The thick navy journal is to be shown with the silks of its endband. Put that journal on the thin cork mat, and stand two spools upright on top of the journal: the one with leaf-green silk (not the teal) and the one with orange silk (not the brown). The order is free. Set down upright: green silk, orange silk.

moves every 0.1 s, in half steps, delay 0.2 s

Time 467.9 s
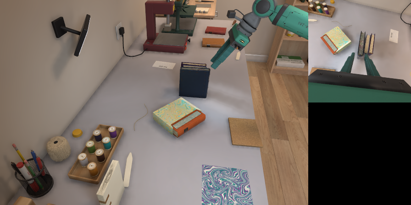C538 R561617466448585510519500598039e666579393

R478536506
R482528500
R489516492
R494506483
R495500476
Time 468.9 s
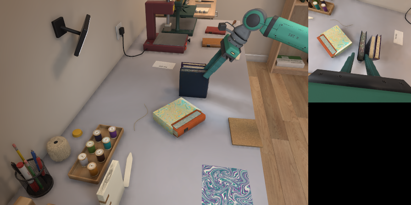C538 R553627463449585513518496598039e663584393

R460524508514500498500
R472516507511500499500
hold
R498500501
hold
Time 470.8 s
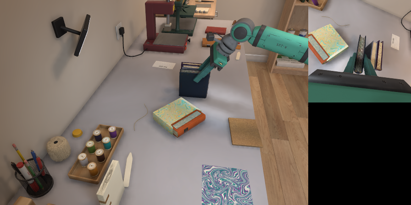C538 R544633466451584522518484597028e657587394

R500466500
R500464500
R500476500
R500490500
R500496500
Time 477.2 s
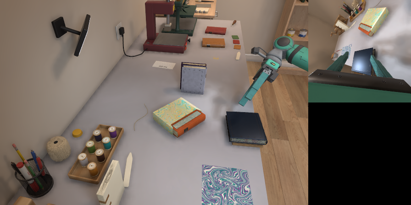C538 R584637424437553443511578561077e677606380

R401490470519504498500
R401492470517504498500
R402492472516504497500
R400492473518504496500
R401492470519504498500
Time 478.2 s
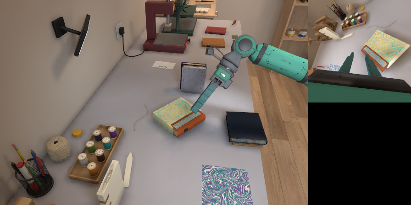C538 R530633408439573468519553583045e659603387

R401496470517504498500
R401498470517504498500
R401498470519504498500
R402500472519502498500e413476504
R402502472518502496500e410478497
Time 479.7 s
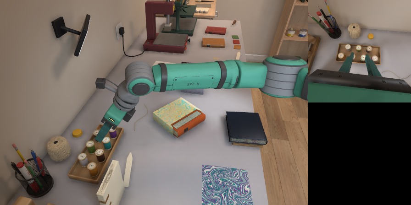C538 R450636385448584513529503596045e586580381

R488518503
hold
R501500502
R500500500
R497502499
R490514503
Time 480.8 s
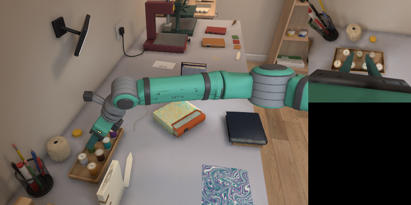C538 R441647386448584516530500595045e574583373

R490516503
hold
R501500502
hold
hold
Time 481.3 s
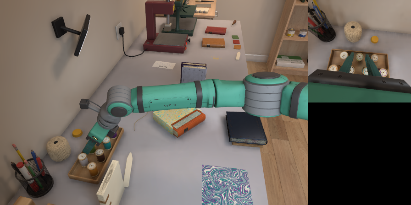C538 R437653387448584516530500595045e570585368

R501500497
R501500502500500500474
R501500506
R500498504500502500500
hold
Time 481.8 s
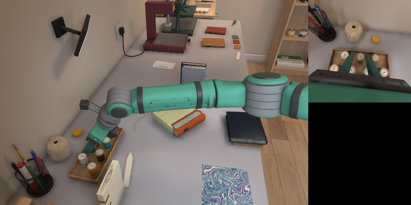C538 R437653387448584516530500596041e570585368

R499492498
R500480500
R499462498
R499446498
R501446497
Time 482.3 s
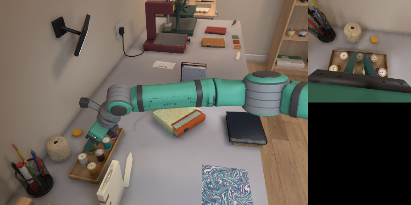C538 R437651388448584517530500595028e570584368

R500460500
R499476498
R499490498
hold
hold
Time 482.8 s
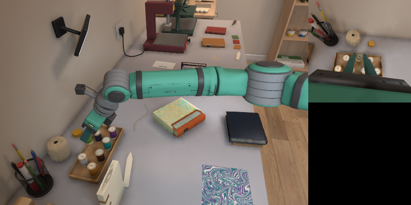C538 R436640387448584516530500595030e570579371

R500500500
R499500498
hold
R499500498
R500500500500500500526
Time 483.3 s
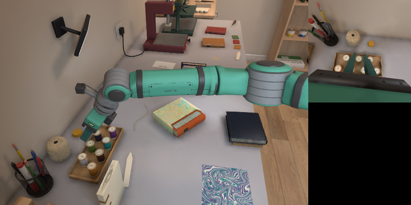C538 R437639388448584516530500595019e571578371

hold
hold
R501500502
R505504502
R514520498
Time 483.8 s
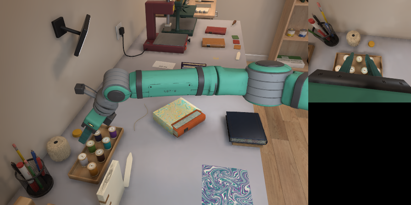C538 R436639387448584516530500595045e570578371

R518536496
R509546496
R498548501
R487542506
R487530511
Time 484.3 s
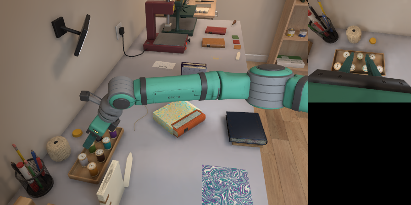C538 R439646386448584516530500595045e573582371

R493514508
hold
hold
hold
R498500496
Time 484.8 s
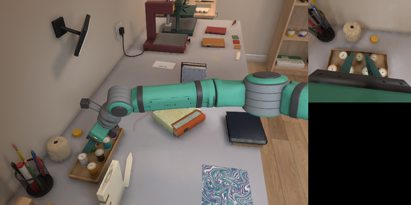C538 R437653388448584516530500595045e570585368

R498500496500500500474
hold
hold
hold
R500496500
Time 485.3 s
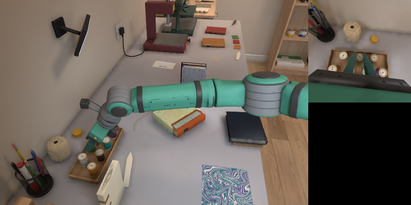C538 R437653388448584517531500595028e570585368

R499482498
R499466498
R499450498
R499446498
R500456500
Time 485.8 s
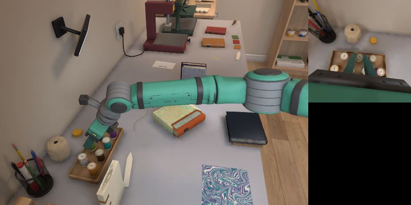C538 R437648388448584517530500595028e570583369

R501468502
R501486502
hold
R500500500
hold
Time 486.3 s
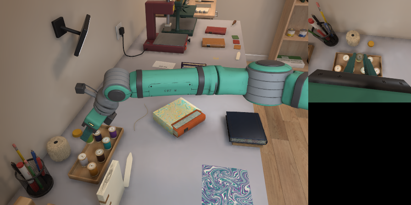C538 R437640388448584516530500595028e570578371

R505494496
R516484497500508500500
R535472503500516500500
R565468511500520500500
R589470515499522498500e571502550
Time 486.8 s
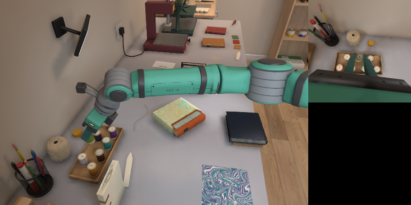C538 R439637387449584519534500594028e572578372

R604478517499522498500
R609490518499520498500
R611496522499518498500
R607504519499516498500
R605508520499514498500
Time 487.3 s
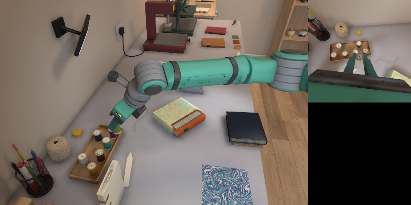C538 R465631392453583529552500585028e592578385

R606508522499514498500
R607510524499514498500
R608512526499512498500
R609514527499512498500
R609514527499514498500
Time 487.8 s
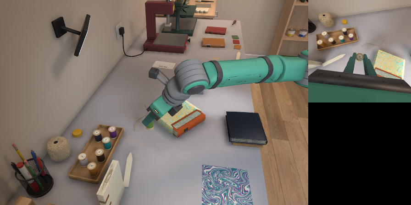C538 R494633397457583535563500578028e616583393

R608512526499514498500
R608512526499514498500
R605512525499514498500
R607512524499514498500
R608510526499514498500
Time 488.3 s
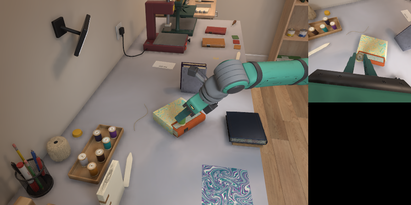C538 R527636405462583540573500568028e648589394

R607508524499516498500
R607508524499518498500
R607508524499518498500e589502473
R607506524499518498500e589500468
R607506524499518498500e587502465
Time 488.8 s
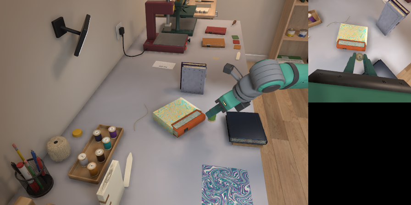C538 R554639411468584544582500558028e669592389

R606504522500520500500e583502460
R598504519502520499500
R577510516499516498500
R553518512499512498500
R529526506
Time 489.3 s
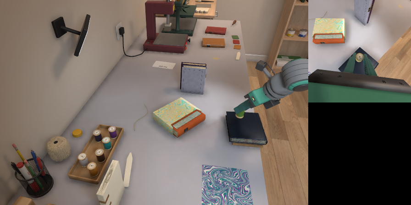C538 R582640417477584550591500542028e693593379

R512526501
R503516501500502500500
hold
hold
hold
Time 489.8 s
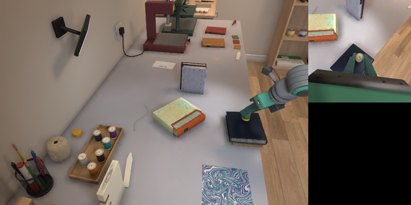C538 R588645418479584550592500538028e699596374

hold
R500500500500500500518
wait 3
R499494498
R500476496
R499458494
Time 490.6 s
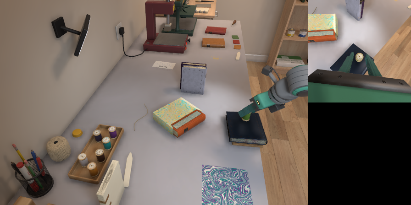C538 R588645418479584550592500538046e699596374

R493448495
R476448496497498499500
R450458498495496498500
R425470496494496496500
R406480485494496496500
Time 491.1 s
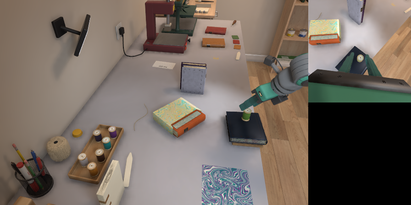C538 R586634417479584550592500539046e696590378

R397486474495498498500
R395490466496498497500
R397494461496498497500
R400494457497498499500
R400496455497498499500
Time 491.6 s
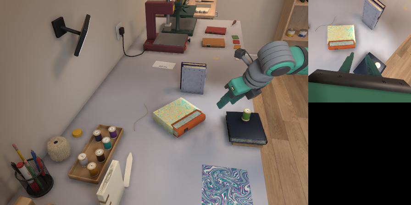C538 R560629412480588544591500541046e669585392

R401500452
R401502450498498501500
R402502449498498501500
R401502448497498499500
R401502448
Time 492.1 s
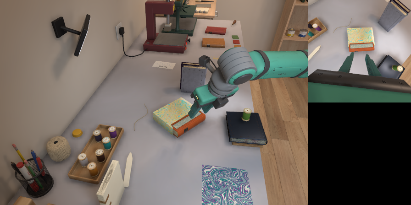C538 R533628399481589542591499543046e638583396

R402504449498498501500
R402504449497496499500
R402504449
R402504449497498499500
R401504452496498500500
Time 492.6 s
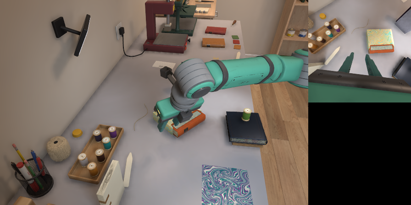C538 R505629385482590539590499544046e608581391

R401504452
R401506450496496500500
R400508453496496500500
R400508455496496500500
R400508455495496498500
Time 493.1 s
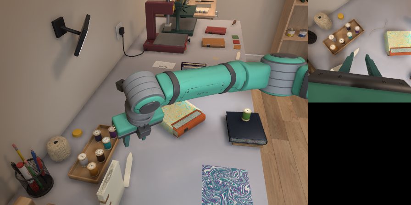C538 R478631371483592535589499546046e580578379

R405510459495496498500
R421518469496496500500
R441524484
R463528498499498503500
R481528507
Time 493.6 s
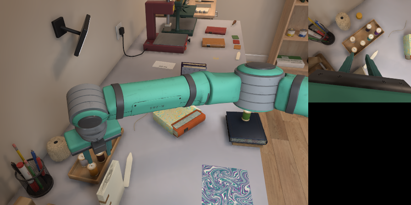C538 R452634359484594530587499548046e558574359

R495518507
hold
R501500502
hold
R499506503
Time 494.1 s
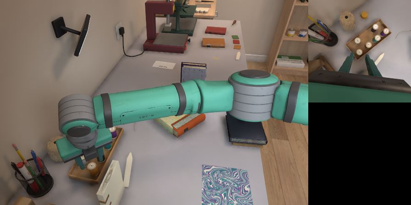C538 R447640359483594529587500549046e554575354

R495522507
R492536511
R489546514
R490548516
R492544515500500500500
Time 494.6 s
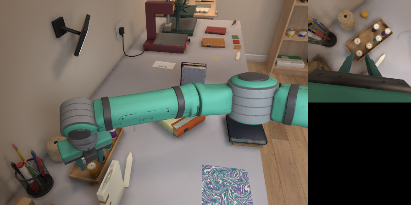C538 R446644361483594529587500549046e554577353

R494532510
R497516504
hold
hold
hold
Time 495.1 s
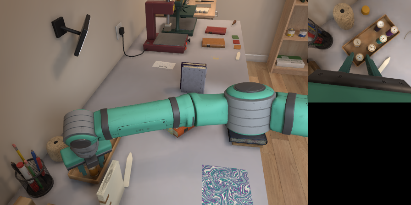C538 R444654364484594529587500549046e552581349

R500500500500500500474
hold
hold
hold
R500494500
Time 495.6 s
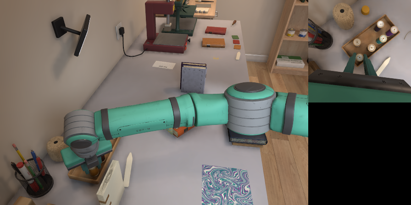C538 R444654364483594529587500549028e552581349

R500482500
R501468502
R500452500
R500446500
R500454500
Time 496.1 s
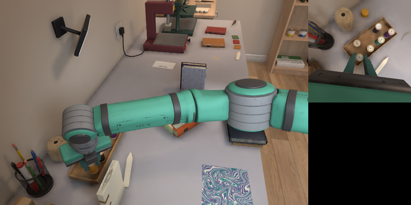C538 R444649364483594530587500549028e553579350

R500470500
R500486500
hold
hold
R518496500
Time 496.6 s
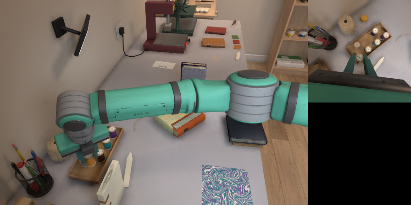C538 R444640364484594529587500549028e552574352

R539494503e533516542
R564492509
R585492510499502498500
R598490515
R602492518499502498500
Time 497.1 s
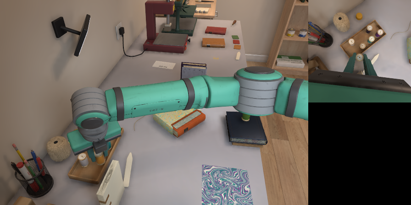C538 R455639365483594530587500549028e560577360

R603492521
R603494521
R603494524
R601494525499502498500
R602496526e585520539
